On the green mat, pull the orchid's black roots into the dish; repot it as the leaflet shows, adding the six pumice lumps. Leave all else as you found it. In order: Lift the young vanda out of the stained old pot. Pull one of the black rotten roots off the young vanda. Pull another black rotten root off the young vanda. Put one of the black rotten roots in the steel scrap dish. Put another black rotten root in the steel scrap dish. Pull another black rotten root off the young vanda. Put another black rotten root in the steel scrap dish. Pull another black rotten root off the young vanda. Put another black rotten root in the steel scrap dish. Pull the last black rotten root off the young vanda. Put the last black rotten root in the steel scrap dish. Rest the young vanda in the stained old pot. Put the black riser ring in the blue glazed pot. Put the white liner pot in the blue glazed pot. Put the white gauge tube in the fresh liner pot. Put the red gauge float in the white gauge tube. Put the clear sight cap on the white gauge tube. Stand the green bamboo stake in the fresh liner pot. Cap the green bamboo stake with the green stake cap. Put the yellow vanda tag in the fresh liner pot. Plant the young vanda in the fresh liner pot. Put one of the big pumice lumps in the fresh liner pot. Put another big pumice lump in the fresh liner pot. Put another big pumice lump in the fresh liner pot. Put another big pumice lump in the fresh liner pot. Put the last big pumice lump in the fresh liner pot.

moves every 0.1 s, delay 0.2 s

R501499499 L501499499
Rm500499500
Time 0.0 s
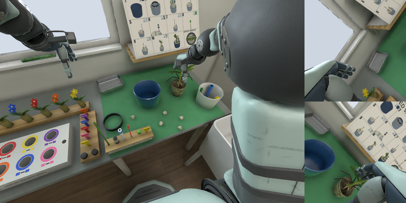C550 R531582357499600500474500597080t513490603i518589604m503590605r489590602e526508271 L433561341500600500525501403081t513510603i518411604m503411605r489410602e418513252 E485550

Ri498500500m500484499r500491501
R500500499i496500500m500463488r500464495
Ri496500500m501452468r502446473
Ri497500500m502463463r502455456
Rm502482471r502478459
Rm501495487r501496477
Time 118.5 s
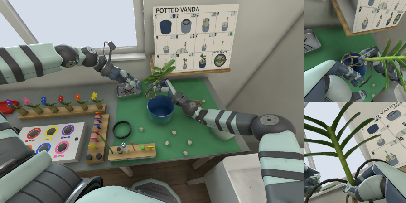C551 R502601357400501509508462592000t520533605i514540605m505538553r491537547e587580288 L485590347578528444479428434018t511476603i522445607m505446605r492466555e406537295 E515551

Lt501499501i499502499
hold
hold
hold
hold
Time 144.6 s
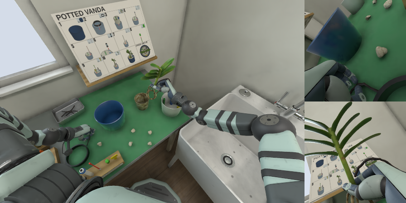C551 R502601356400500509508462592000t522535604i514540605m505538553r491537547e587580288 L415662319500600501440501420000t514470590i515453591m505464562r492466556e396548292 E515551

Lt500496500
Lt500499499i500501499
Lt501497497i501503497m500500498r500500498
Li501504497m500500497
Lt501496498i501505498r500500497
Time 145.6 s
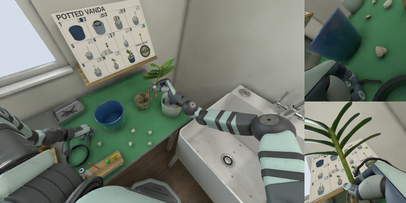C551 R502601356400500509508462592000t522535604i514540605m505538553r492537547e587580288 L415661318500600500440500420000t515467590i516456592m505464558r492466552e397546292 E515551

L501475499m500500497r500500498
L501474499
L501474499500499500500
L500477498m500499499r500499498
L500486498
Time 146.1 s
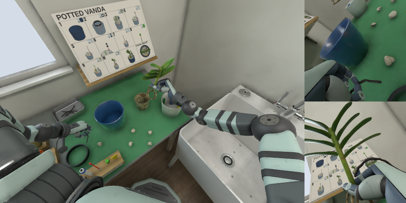C551 R502601356400500509508462592000t522535604i514540605m505538553r492537547e587580288 L415649318500600501440500420000t515467590i516456592m505464554r492466549e404535292 E515551

hold
hold
Li501505497m500499499r500499499
L499499501
L490499510500497500500
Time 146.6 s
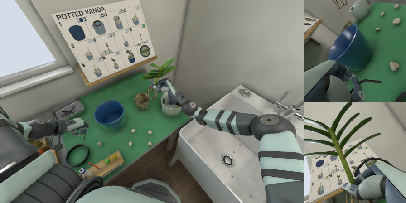C551 R502601357400500509508462592000t522535604i514540605m505538553r492537547e587580288 L415645318500600500440500420000t515467590i516456592m505463553r492465548e406532291 E515551

L480499520500492500500
L471499528500489500500
L466499532500488501500
L465498534500487501500e493509500
L465498535500487500500e491511500
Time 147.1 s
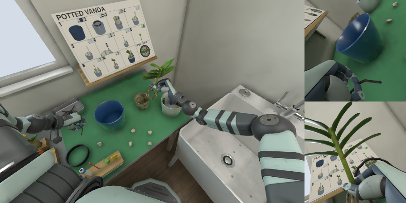C551 R502601357400500509508462592000t522535604i514540605m505538553r492537547e587580288 L405644329500600500451500413000t515467590i516456592m505462552r492464547e404534291 E515551

L465497535500487500500e492513502
L465498535500487501500e492516503
L465498535500487501500
L466499533500488501500
L472507527500490501500
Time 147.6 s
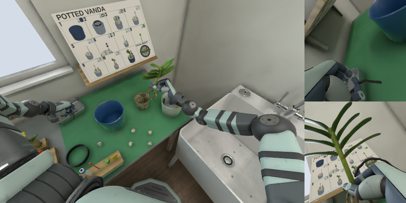C551 R502601356400500509508462592000t522535604i514540605m505538553r492537547e588580288 L385643349500600500474500403000t515467590i516456592m505462552r492464547e400541292 E515551

L480516520500492500500
L490521511
L497522503501499501500
L500522499
L501520498
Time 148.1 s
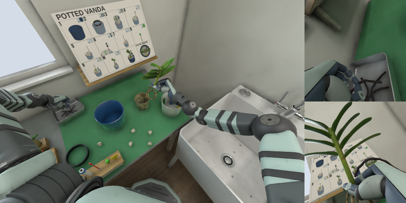C551 R503601356400500509508462592000t522535604i514540605m505538553r492537547e588580288 L374651360500600500488500401000t515467590i516456592m505462552r492464547e396555295 E515551

L501512499
hold
hold
hold
L501498498
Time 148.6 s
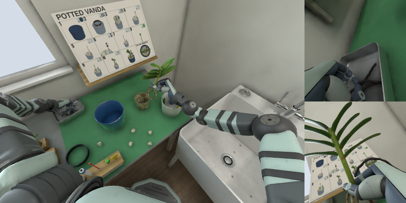C551 R503601356400500509508462592000t522535604i514540605m505538553r492537547e588580288 L374658361500600500488500401000t515468590i516456592m505462552r492464547e395560296 E515551

Lt500496499
Lt500498500i500502499
L501497499t500500499i500499500
Lt500501500
hold
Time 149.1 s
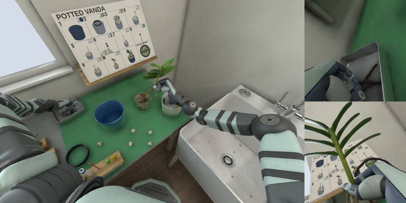C551 R503601356400500509508462592000t522535604i514540605m505538553r491537547e588580288 L374658361500600501488500401000t515468590i516455592m505462552r492464547e395559296 E515551

L501491498t500502500i500499500
L501478497t500505500i499494500m500501504r500501503
L502470497t500508501i499491500m500502506r500501504
L502470498t500508501i499491500m500501507r500501504
L501479498t500505500i499494500m500501506r500501505
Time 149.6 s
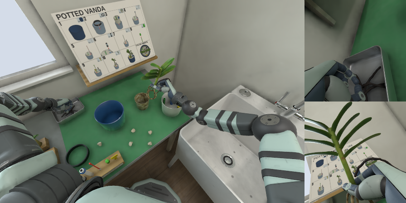C551 R503601356400500509508462592000t522535604i514540605m505538553r491537547e588580288 L374652360499600501488501401001t515471590i516452592m505462554r492465548e397553295 E515551

Lm500500504r500501505
L500498499
hold
Lm500500501
hold
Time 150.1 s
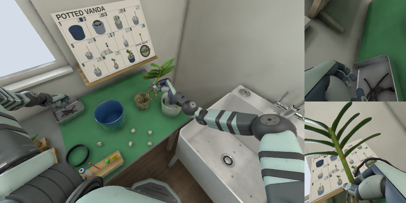C551 R502601356400500509508462592000t522535604i514540605m505538553r492537547e588580288 L374645360500600500488500401010t515477590i515444592m505464562r492466555e398549294 E515551

L502498498
L502498498
L502498498
hold
hold
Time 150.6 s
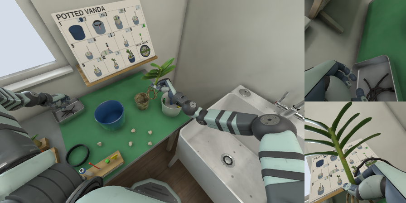C551 R503601356400500509508462592000t522535604i514540605m505538553r492537547e588580288 L374645360500600501488500401010t515477590i515444592m505464562r492466555e398548294 E515551

hold
Lt500501502i500499502m500500501
Lt500507508i500491509m499499511
Lt500519514i501479514m499486531
Lt499528512i503473511m499460540
Lt499527506i505478504m501455532
Lt498517500i504488499m501464514
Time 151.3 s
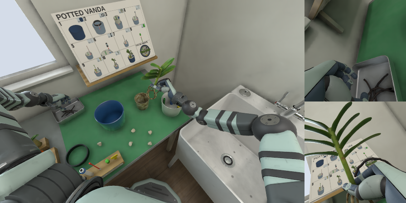C551 R503601356400500509508462592000t522535604i514540605m505538553r492537547e588580288 L374645360500600501488500401042t515493604i515424606m504453592r492466555e398548294 E515551

Lt499508498i503495498m501477501
Lm500488499
hold
R497501501498502499500
R491504506495506497500
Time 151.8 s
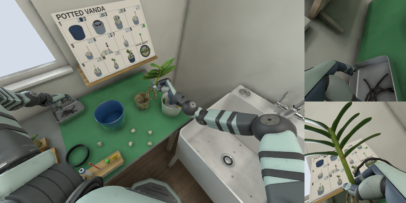C551 R502601356400500509508462592000t522535604i514540605m505538553r492537547e588580288 L374645360500600501488500401081t513510603i520414605m505411605r492466555e398548294 E515551

R485506511493509495500
R482508514491510494500t496509497
R481509515490511494500
R481509515489512494500t497511496i502487494
R481509515489512494500t498512495i503485493
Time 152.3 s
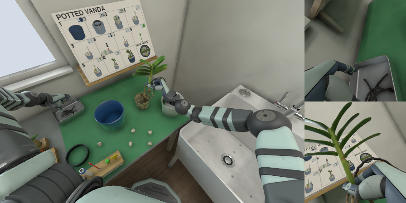C551 R494605364403511524520475595000t522535604i514540605m505538553r492537547e582576291 L374645360500600501488500401081t513511603i520415605m505410605r492466555e398548294 E515551

R480508515490512494500t499514494i503483491
R483510513491511494500t499516494i504481490
R488511509493508495500t498517493i504480489
R493509505496505497500
Rt497514494i503485492
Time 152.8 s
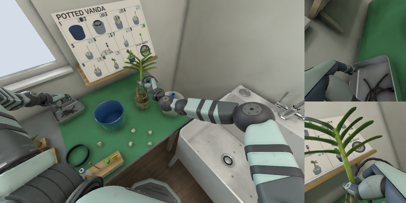C551 R485612372412526539537489592000t524536604i515538604m505538553r491537547e571574294 L375645360500600501488500401081t513511603i520415605m505410605r492466555e398548294 E515551

Rt495508497i502491496
Rt493506499i501492497
hold
hold
Rt496509497
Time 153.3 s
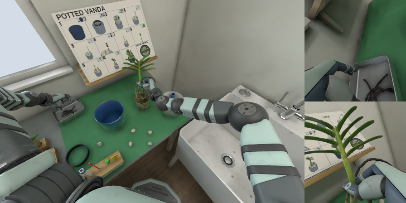C551 R484613373413528540539490592000t522534605i514541605m505538553r492537547e569574295 L375645360499600501488501401081t513511603i520415605m505410605r492466555e398548294 E515551

hold
hold
hold
hold
hold
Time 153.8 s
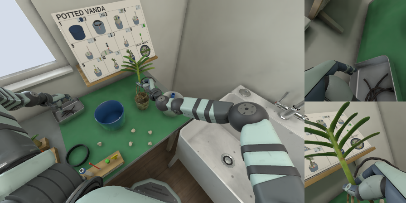C551 R484613373413528540539490592000t521534605i514541605m505538553r492537547e569574295 L375645360500600501488500401081t513511603i520415605m505410605r492466555e398548294 E515551

R501503500500497502500
R501507501500495504500
R501515500500496503500
R501522499
R501527499
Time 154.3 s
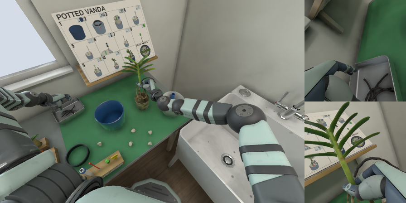C551 R484617373410524536534491593000t521534605i514541605m505538553r492537547e569578295 L375645360500600501488500401081t513511603i520415605m505410605r492466555e398548294 E515551

R501529499
R501529498
R501526499
R501520499
R501513498
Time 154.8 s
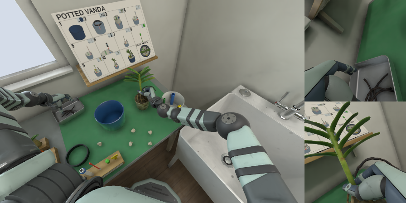C551 R484632373410524535534491594000t521534605i514541605m505538553r491537547e564589294 L375645360500600501488500401081t513511603i520415605m505410605r492466555e398548294 E515551

R501506498
Rt497510496i502489495
Rt498512496i503486494
R500501499500500500500t499513495i503484493
Rt500515494i504483491
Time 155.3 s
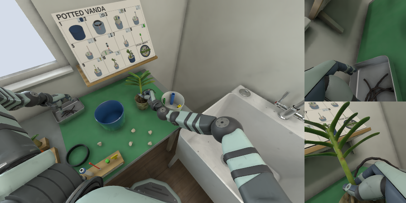C551 R484636374410524535534491594000t522535604i514540605m505538553r491537547e563592294 L375645360500600501488501401081t513511603i520415605m505410605r492466555e398548294 E515551

Rt500517493i504481490
Rt499519492i504480489
Rt499515494i503485492
Rt499505499i501494498
Rt500499500i500501500
hold
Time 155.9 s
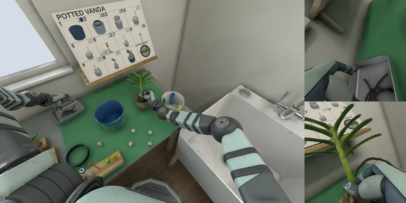C551 R484636374410525536534490593000t524536604i515538604m505538553r491537547e562592293 L375645360500600501488500401081t513511603i520415605m505410605r492466555e398548294 E515551

Rt499500499i500499499
Rt499501499i500500499
Rt500500499i500503499
Rt497495500i499510499m500499502r500500502
Rt492490500i498517498m500499506r500498506
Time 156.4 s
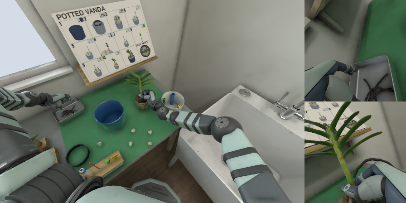C551 R484636374410525536534490593000t524531604i514540604m505538553r491537547e562592293 L375645360500600501488500401081t513511603i520415605m505410605r492466555e398548294 E515551

Rt491490501i498515501m500498504r500498505
Rt493494501m500500504r500498508
Rt496498500m500501504r500498506
R501499498t497500500m500501504r500500506
R502500497499504500500m500501504r500500504
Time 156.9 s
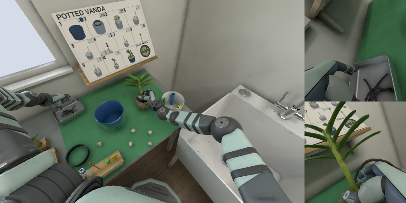C551 R484636374410525535534491594012t515522605i513557605m505536558r491534554e562592293 L375645360500600501488500401081t513511603i520415605m505410605r492466555e398548294 E515551

R502500496498509500500m500500504
R502500495497513501500e499505499
R502500494496516501500m499500503r500501500e498506498
R502501494494516500500e496505499
R501500495492515500500e496505499
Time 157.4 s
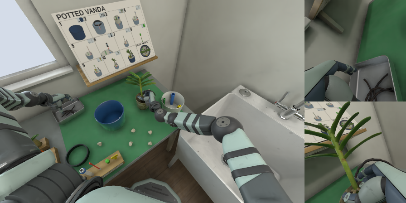C551 R485636373416526548548494588012t513522605i513557605m505537563r491534559e563593293 L375645360500600501488500401081t513511603i520415605m505410605r492466555e398548294 E515551

R501500496491514500500r501500499
R501500497490514499500m501500500
R500500497489514499500m500500499r501499498
R500500497490514500500m500500499
R501500498491512500500m500500499r500499497
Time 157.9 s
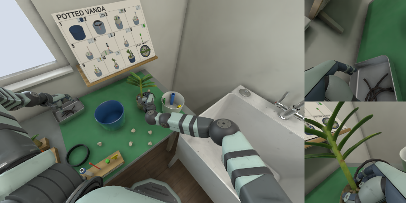C551 R486637372432536564570506571013t513521605i513557605m505537564r492535559e560596292 L375645360500600501488500401081t513511603i520415605m505410605r492466555e398548294 E515551

R501499498493509500500m500500499r500499497
R501499498496505500500t500503499r500499497
Rr500499496
Rt499503499r500499496
Rr500498497
